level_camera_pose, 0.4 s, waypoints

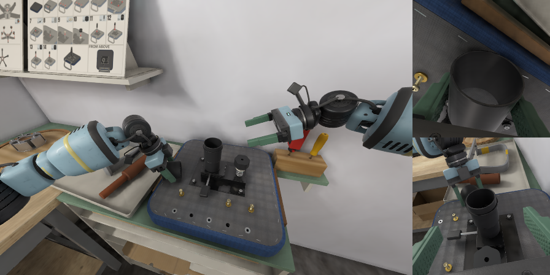R 135 227 353, -90 41 15, 16 0 99, 100. L -126 401 352, 37 93 4, -13 0 99, 67. Base. Head 0 35. Camera 486, 0 57 82, 100 0 0
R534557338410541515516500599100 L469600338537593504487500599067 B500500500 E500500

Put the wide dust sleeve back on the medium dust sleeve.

R534556338 L468598338537593504487500599057
